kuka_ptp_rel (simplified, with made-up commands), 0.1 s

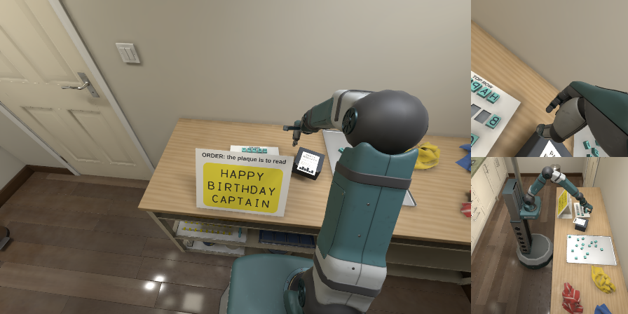R joints 3 29 104 12 2, 648 -15 134, -3 3 -100, 100 -9 -3, 16, tips 15 25 124, 15 69 125, 6 43 74. Torso joints 620. Base. Camera 16 182 747, 63 7 -77, 12 -99 0

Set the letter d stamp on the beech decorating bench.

PTP_REL {A1 2.73, A2 1.30, A3 -1.91, A4 0.52, A5 -2.35}
GRIP(16.7)
